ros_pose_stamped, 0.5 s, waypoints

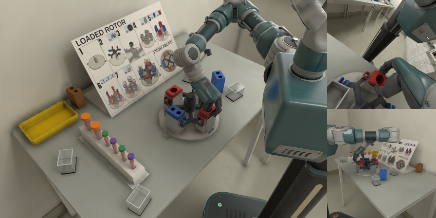R 262 -152 894, -1 0 -100, -86 50 1, 33, tips 15 21 124, 24 69 126, 7 69 125, -10 43 56, -22 42 51. Base. Camera 263 551 1583, 17 -69 -71, -97 -23 -1
pose: {position: {x: 0.2623, y: -0.1524, z: 0.8936}, orientation: {x: 0.499, y: -0.867, z: -0.003, w: 0.002}}
gripper: {position: 0.0334}
thumb: {thumb_x: 0.0149, thumb_y: 0.0210, thumb_z: 0.1243}
index: {index_x: 0.0236, index_y: 0.0692, index_z: 0.1258}
middle: {middle_x: 0.0066, middle_y: 0.0695, middle_z: 0.1253}
ring: {ring_x: -0.0098, ring_y: 0.0425, ring_z: 0.0558}
little: {little_x: -0.0220, little_y: 0.0416, little_z: 0.0505}
base: {forward: 0.0000, left: 0.0000, turn_left: 0.000}

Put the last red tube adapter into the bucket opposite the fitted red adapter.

pose: {position: {x: 0.2632, y: -0.1524, z: 0.8906}, orientation: {x: 0.499, y: -0.867, z: -0.003, w: 0.001}}
gripper: {position: 0.0184}
thumb: {thumb_x: 0.0165, thumb_y: 0.0410, thumb_z: 0.1193}
index: {index_x: 0.0223, index_y: 0.0589, index_z: 0.1231}
middle: {middle_x: 0.0058, middle_y: 0.0602, middle_z: 0.1221}
ring: {ring_x: -0.0099, ring_y: 0.0427, ring_z: 0.0555}
little: {little_x: -0.0215, little_y: 0.0412, little_z: 0.0514}
base: {forward: 0.0000, left: -0.0001, turn_left: 0.000}
